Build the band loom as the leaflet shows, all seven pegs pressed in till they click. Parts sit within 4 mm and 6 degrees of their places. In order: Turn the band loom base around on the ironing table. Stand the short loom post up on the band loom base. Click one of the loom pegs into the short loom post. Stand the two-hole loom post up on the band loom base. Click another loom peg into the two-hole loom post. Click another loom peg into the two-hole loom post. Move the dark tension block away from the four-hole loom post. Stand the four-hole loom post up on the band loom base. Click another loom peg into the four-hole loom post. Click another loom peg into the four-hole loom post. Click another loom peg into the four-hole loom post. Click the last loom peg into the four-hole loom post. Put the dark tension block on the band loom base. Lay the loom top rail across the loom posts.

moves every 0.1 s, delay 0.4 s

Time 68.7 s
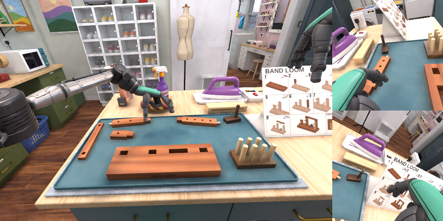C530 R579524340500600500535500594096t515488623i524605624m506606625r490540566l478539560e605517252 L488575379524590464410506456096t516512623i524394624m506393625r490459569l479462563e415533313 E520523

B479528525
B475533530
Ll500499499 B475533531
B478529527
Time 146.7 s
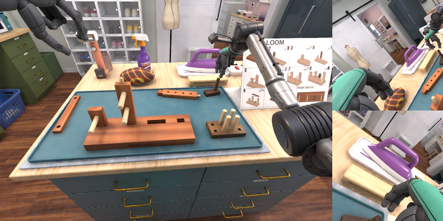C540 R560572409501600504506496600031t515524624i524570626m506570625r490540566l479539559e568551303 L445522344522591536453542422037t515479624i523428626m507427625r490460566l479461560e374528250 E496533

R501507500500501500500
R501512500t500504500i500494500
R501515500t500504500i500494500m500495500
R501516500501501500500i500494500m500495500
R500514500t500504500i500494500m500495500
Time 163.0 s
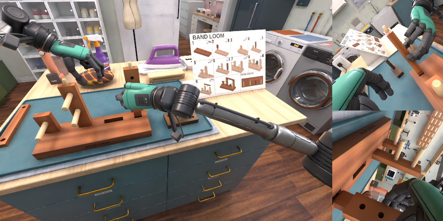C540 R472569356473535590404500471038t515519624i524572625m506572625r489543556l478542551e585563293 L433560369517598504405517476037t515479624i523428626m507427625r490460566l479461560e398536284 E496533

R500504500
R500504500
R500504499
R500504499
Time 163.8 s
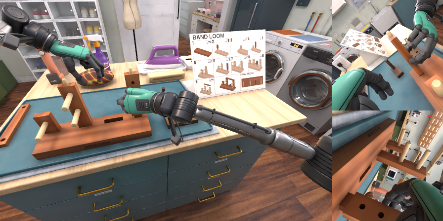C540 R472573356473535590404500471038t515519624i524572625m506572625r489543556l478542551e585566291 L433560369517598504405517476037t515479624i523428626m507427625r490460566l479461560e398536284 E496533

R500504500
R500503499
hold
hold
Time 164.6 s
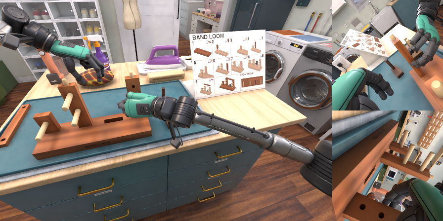C540 R472576356473534590404500471038t515519624i523572625m506572625r489543556l478542551e585567291 L433560369517598504405517476037t515479624i523428626m507427625r490460566l479461560e398536284 E496533

Rt500499500i500502500m500502500
R501499497t500499500i500502500m500502499 L502498499500497500500
R502497494t500497500i500503500m500503500 L505497498499494501500
R505495489499501500500t501492500i500509500m500509500r500499502l500499501 L509495497499489501500
R508494485497502501500i500509500m500509500r500498506l501498505 L514492495499484501500
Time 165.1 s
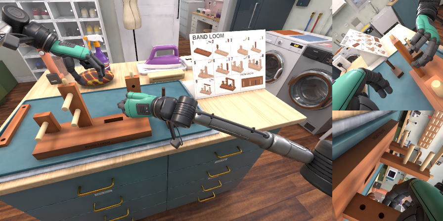C540 R472576356473534590404500471042t514516624i523573625m506573626r489543556l478542551e585567291 L433560369517598504405517476046t515483624i523423625m507423625r490460566l479461560e398536284 E496533

R513492485493504502500t501495500r500499505l501498504 L518490493498479501500
R517492488489507503500t500499500r500499507l501499506 L521489492497476501500
R522493494484510504500 L523488493497474501500
R525494499480512504500r500499505l501499504 L523488493497474501500e491487490
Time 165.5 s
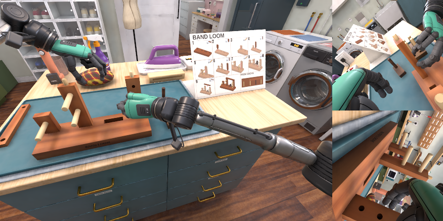C540 R473576353474535590404500472049t514513624i523577625m506577625r490543556l478542551e586567290 L436559368515599505407516467046t515484624i523422625m507422625r490460566l479461560e395536281 E496533

R526493504478513505500r500500502l500500502 L523488493498474501500
R526494508478514505500 L522489493497473501500
R526495511478514505500l500500501 L523489493497473501500
R524495513478514505500 L523489493497474501500
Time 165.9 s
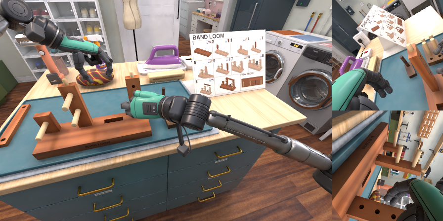C540 R480573348481548585402491482060t515509624i523584625m506584625r490541563l478540557e591567287 L444555366511599506424512436046t515484624i523422625m507422625r490460566l479461560e389535275 E496533

R523496515478514505500r500500501e501488505 L522489493497474501500
R523497517477514505500 L522489494497473501500
R523497518477514505500 L522490494497473502500
R522498517478513505500 L523491494497474502500
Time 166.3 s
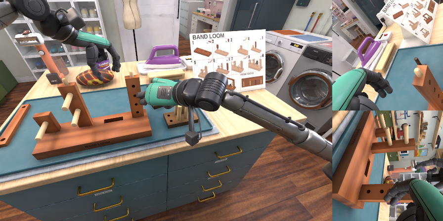C540 R492572350492573568402482507060t515509624i523584625m506584625r490541566l478539559e594564287 L454550362507600505454508411046t515484624i523422625m507422625r490460566l479461560e389528274 E496533

R522500517478513505500 L521492496497477501500e527481516
R522502517479514505500 L518493497498480501500e526484514
R520504516480513505500 L512495498499485501500
R517506514483511504500 L508498499499490501500
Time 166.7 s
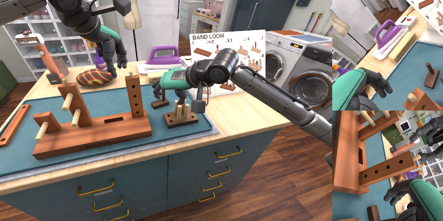C540 R502571357497592540408482535060t515509624i523584625m506584625r490541566l478539560e593559289 L463545359503600503493503400046t515484624i523422625m507422625r490460566l479461560e396522280 E496533

R512505511488508503500 L504498500499495500500
R508504507492505501500 L502499500499498500500
R504501503496503500500
R501500501 L500500499
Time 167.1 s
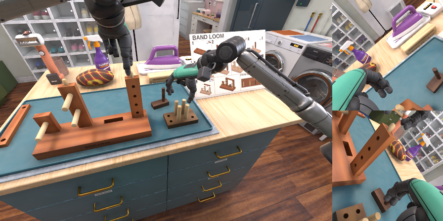C540 R512573363494599509418490557060t515509624i523584625m506584625r490541566l478539560e591557292 L470543358501600501523501403046t515484624i523422625m507422625r490460566l479461560e406516286 E496533

R500500500500500500500
R500500500
hold
hold
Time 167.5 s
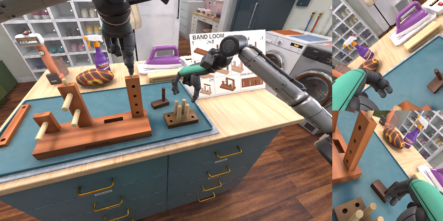C540 R516574366492600496424497565060t515509624i523584625m506584625r490541566l478539560e589556293 L472542358500600500528500404046t515484624i523422625m507422625r490460566l479461560e409515287 E496533

Rt500503500i500497500m500497500
Rt500509500i500492500m500492500
Rt500512500i500488500m500488500
Rt500512500i500489500m500489500
Rt500502500i500499500m500499500r500500499
Rt501510498i500495499m500495498r500500498l501500498
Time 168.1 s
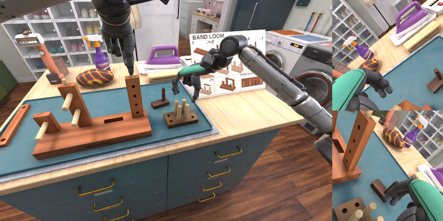C540 R516574366492600496424497565059t515509624i523584625m506584625r490541566l478539560e589556293 L472542358500600500528500404046t515484624i523422625m507422625r490460566l479461560e409515287 E496533

Rt500502500i500498500m500498500r500499500l501500500
Rt500504499m500496499
Rt501511498i500493499m500493499r500500498l500501498
Rt500501500i500499500m500499500r500501500l500501500
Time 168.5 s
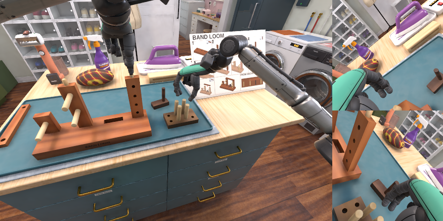C540 R516574366492600496424497565035t515521624i523572625m506572625r490541566l478539560e589556293 L472542358500600500528500404046t515484624i523422625m507422625r490460566l479461560e409515287 E496533

Rt500509498i500495499m500496499r500501498l500500499
Rt499493502i500504501m500504502r500500502l500500501
Rm500503501l500499501
hold
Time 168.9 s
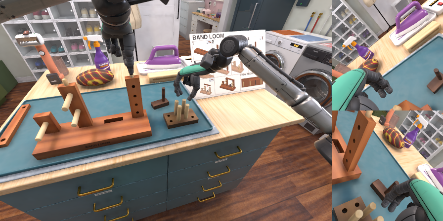C540 R516574366492600496424497565027t516527623i523569625m506568624r490540566l479539559e589556293 L472542358500600500528500404046t515484624i523422625m507422625r490460566l479461560e409515287 E496533

hold
R500502499t500506500i500495500m500495500 L500503500t500494500i500505500m500504500
R501505499m500495500 L500508499
R501509500500501500500t500507500i500494500m500495500 L500513499500501500500i500505500m500504500
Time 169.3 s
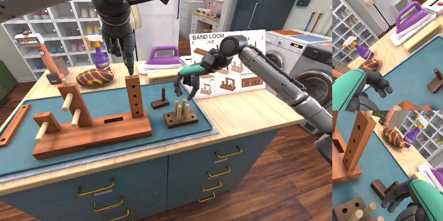C540 R516574366492600496424497565028t515526624i523569625m506569625r490540566l479539559e589556293 L472542358500600500528500404046t515484624i523422625m507422625r490460566l479461560e409515287 E496533

R501512500t500505500i500494500m500495500 L500516500t500496500i500505500m500504500
R500512500t500505500i500494500m500495500 L500516500t500496500i500505500m500504500
R500511500t500505500i500494500m500495500 L500514499i500505500m500504500
R500508500t500505500i500494500m500495500 L500509499t500496500i500505500m500504500
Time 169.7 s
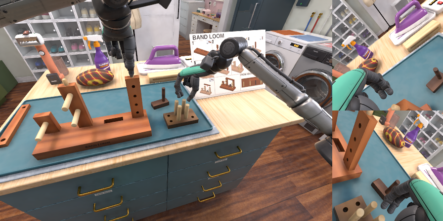C540 R516576366492600496424497565021t515530625i523565626m506565625r490540566l478539560e589557293 L472545358500600500527500404038t515479624i523427625m507426625r490460566l479461560e408516287 E496533

R500504499t500501500i500494500m500495500 L500504500t500496500i500505500m500504500
Rt500505498i500497499m500498499 L500502500t500496500i500505500m500504500
R501501500t501515495i499494497m500495497r500500497l501501498 Lt500496500i500505500m500504500
Rt502524491i498492496m499492496 Lt500496500i500505500m500504500
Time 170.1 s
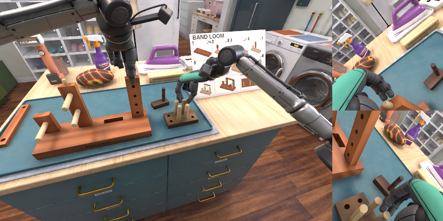C540 R516581366492600496425497566010t515535625i524559626m506560625r490540566l478539560e590559292 L472552358501600500527500404029t515475624i523432625m507430625r490460566l479461560e407519287 E496533

R500500500t503523490i498490495m499491495r500500497l501500497 Lt500496500i500506500m500504500
R500498500t502522491i497489496m499489495r500500497l501500497 Lt500501500i500500499m500504501
R500495499r500500497 Li500500499m500504500
R499489498501500500500m500488495r500500497l500500498 Lm500505500
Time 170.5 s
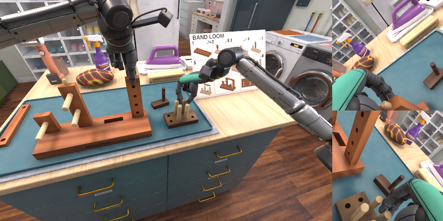C540 R516582366492600496425497566006t515536624i524557625m506559625r490540565l479539559e590560292 L472552358501600500527500404020t515471624i524438626m507435625r490460566l479461560e407520288 E496533

R499482497502499500500r500500497l500500498 Lt500494499i500503500m500502499
R497471493505497499500 Lt501485496i499507498m499504498r500499498l500499498
R495462488508496498500r500501497l500501498 Lt502476493i498510497m499508496r500500497l501500497
R491457482513494497500 Lt503475492i498511496m499510495
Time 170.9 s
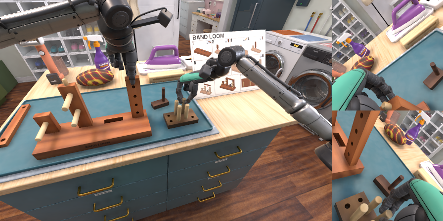C540 R516580365492600496425497566004t515538624i523557625m505559625r490540561l479539555e590559292 L472552358501600500527500404018t515473625i524439625m507439626r490460566l479461560e407520287 E496533

R486459478518491496500 Lm499511495r500500497l501500497
R482472477521490496500i498488495m500488494r500501498l500501498 Li498512496r500500497
R479490478523489495500e509499494 Ll500500497
R475510482525488495500 Lr500500497l500500498
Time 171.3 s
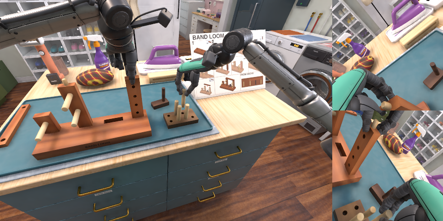C540 R515567362494600505422492561004t515538624i523557625m506559625r490540558l479540553e591556292 L472552358500600500527500404015t515470624i523440625m506440625r490460564l479461558e407520287 E496533

R474524484526487495500t502520492r499502499l500501500
R475529484526487495500 Lt502477492m500511495r499499497l500499498
R477527484526488495500
R479522482525488495500
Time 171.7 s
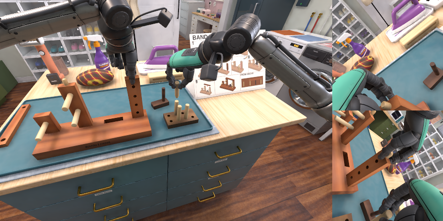C540 R506558354498593537412480543004t515538624i524556625m506559625r490541556l478541551e595553291 L472552358501600500527500404014t515469624i523440625m506440625r491460561l479461555e407520288 E496533

R481518481526488494500 Lr500499499l500499499
R483520481526488494500
R484523481526488495500
R483527483526487495500 Lr500499499l500499499
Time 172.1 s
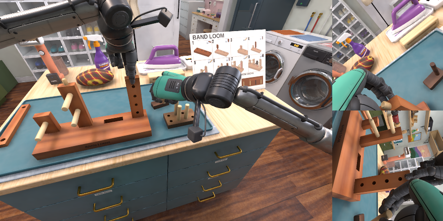C540 R495569348494572569404476516004t515538624i524556625m506559625r489543556l478542551e597562285 L472552358501600500527500404014t515469624i523440625m506440625r490460558l479460552e407520287 E496533

R482529487526488495500
R483527490524489495500
R484522493521490495500 Lr499499499
R488515496515493497500
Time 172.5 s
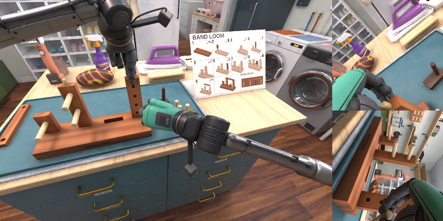C540 R487577340483541590402482489004t515538624i524556625m506559625r489543556l478542551e599570278 L472552358501600500527500404014t515469624i523440625m506440625r490459557l478459552e407520288 E496533

R492509498509496498500
R496504499505498499500
R499501499502499500500
R500499500
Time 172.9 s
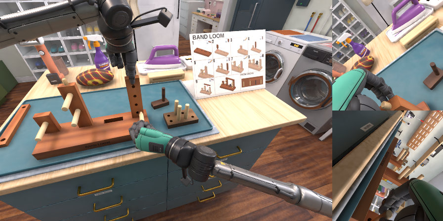C540 R479586336470511595405496470004t515538624i524556625m506559625r489543556l478542551e596581270 L472552358501600500527500404014t515469624i523440625m506440625r490458556l478458551e407520288 E496533

hold
R500500500
hold
hold
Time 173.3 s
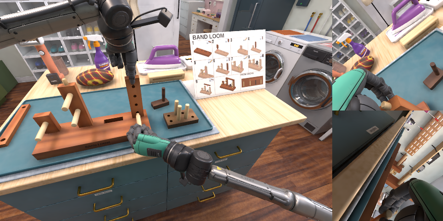C540 R478588336467505594406499467004t515538624i524556625m506559625r489543556l478542551e594584268 L472552358501600500527500404014t515469624i523440625m506440625r489457556l478458551e407520288 E496533

R501501502501498500500
R501502504502497500500
R501501504
R499500503
R499499504
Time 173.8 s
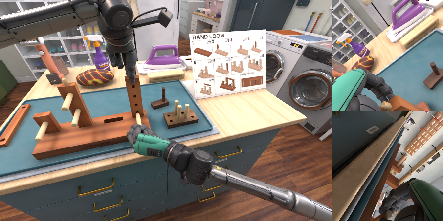C540 R478588336467505594406499467004t515538624i524556625m506559625r489543556l478542551e594584268 L472552358501600500527500404014t515469624i523440625m506440625r489457556l478458551e407520288 E496533

R499499505
hold
hold
hold
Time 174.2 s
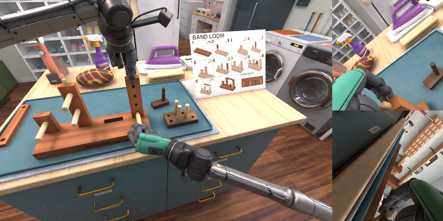C540 R478589338465504593407500464004t515538624i524556625m506559625r489543556l478542551e594584268 L472552358501600500527500404014t515469624i523440625m506440625r489457556l478458551e407520288 E496533

R499500501
R499500503 L500500500
R499499504 L500501500
R500499506 L500502500
R500500507
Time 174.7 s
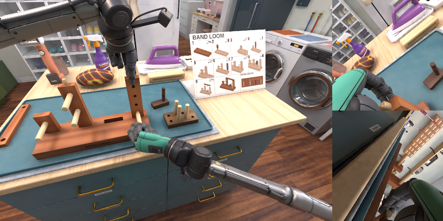C540 R478588339465504593407500464004t515538624i524556625m506559625r489543556l478542551e594583269 L472552358501600500527500404014t515469624i523440625m506440625r489457556l478458551e407520288 E496533

R500500508 L500503500
R500500508
R500500507500500499500 L500504500
R500500506m500487494
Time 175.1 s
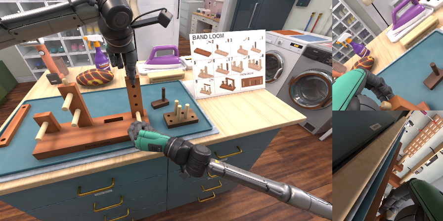C540 R477588340464504593407500464004t515538624i524556625m506559625r489543556l478542551e594583270 L472552358501600500527500404014t515469624i523440625m506440625r489457556l478458551e407520288 E496533

hold
R500500505
hold
Rt502515495i498492497m499490496
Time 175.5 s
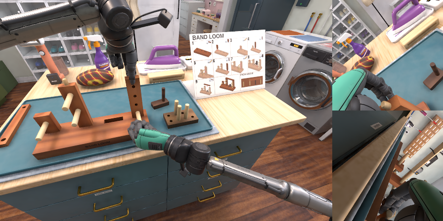C540 R477588342464504593407500464004t515538624i524556625m506559625r489543556l478542551e593582272 L472553358501600501527500404014t515469624i523440625m506440625r489457556l478458551e407520288 E496533

R500500503t501505499i499497499m500497499 L500502501t501478492i498513495m499510496r500499500
R500500501t500499500i500501500m500501500 L499501502
Rt500499500i500502500
R500500501t500498500i500502500m500502500 L500501501
R501500498t500498500i500502500m500502500
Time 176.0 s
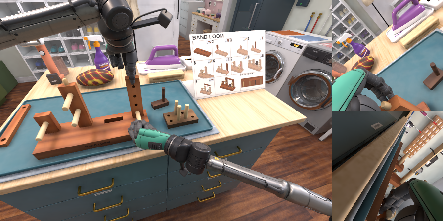C540 R477588342464504593407501464004t515538624i524556625m506559625r489543556l478542551e593582272 L472553358501600501527500404014t515469624i523440625m506440625r489457556l478458551e406520288 E496533

R502500494t500494500i500506500m500505500r500499501l500499501
R504499489498500500500t500489500i499512500m500511499r500499502l500500503
R506497485496500499500i499510500r500498506l500499504
R509493486492500498500m500504500r500499504l501498506
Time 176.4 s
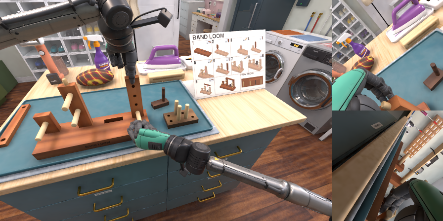C540 R477588341464504593407501464009t515535624i525558625m506561625r489543556l478542551e594582272 L472552358501600500527500404014t514469624i523440625m505440625r490457556l478458551e407520288 E496533

R511489490487500496500r501497504
R514486498481500494500r501498503l501499502
R516484507477500493500r500499503l500500502
R515485513476500492500m500499500r500500502l500500502
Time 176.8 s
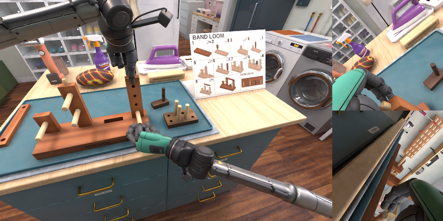C540 R479588337464507593407500464028t515526624i524568625m506571625r490542558l478542554e596581270 L472552358501600500527500404014t514469624i523440625m505440625r490457556l478458551e407520288 E496533

R514487516477500492500
R512487517478500493500r500501502
R511487517480501494500e494444512
R511488517481501494500e493460508
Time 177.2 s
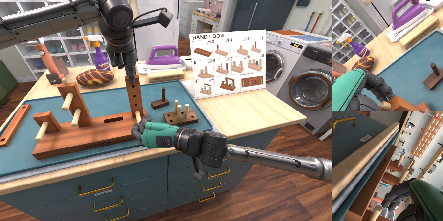C540 R485583336466533588406498465031t515524624i524570625m506570625r490539563l478540558e604560280 L472552358500600500527500404014t514469624i523440625m505440625r490457556l478458551e407520288 E496533

R513487520479502494500
R513486521475501493500
R514486521473500492500
R515487521473500493500
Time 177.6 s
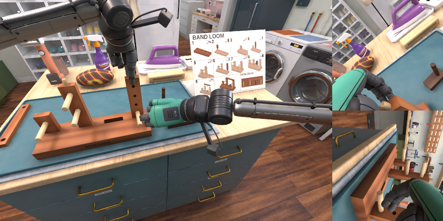C540 R491580343472563573406497466031t515524624i524570625m506570625r490540565l478540560e603534287 L472552358500600500527500404014t514469624i523440625m505440625r490457556l478458551e407520288 E496533

R516490523473501493500
R516494524473501492500
R515498523475501492500e459496521
R513502521478501492500e457497518 Le500497498
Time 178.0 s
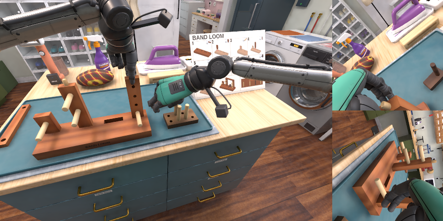C540 R498575351482586547405497469031t515524624i524570625m506570625r490540566l478540560e597529292 L472553358500600500527500404014t514469624i523440625m505440625r490457556l478458551e407520288 E496533

R510503516484501494500
R507503511489501496500
R505502506494501497500
hold
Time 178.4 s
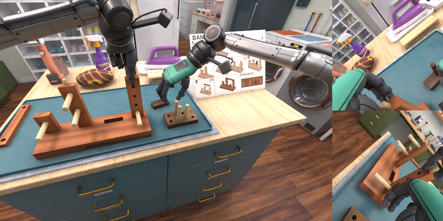C540 R505573359492599509404495471031t515524624i524570625m506570625r490540566l478540560e582528300 L472552358500600500527500404014t514469624i523440625m505440625r490457556l478458551e407520288 E496533

R501501501499500499500
hold
R500500500500500500500
hold
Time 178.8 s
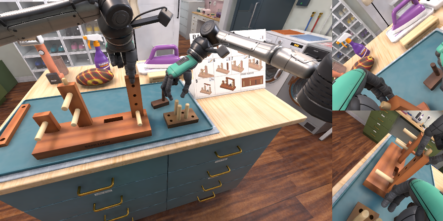C540 R509573363498600491404496473031t515524624i524570625m506570625r490540566l478540560e569528305 L472552358500600500527500404014t514469624i523440625m505440625r490457556l478458551e407519287 E496533

Rt500501500i500499500m500499500
R500502501t500505500i500495500m500495500
R500505501
R500509500500501500500t500505500i500495500m500495500
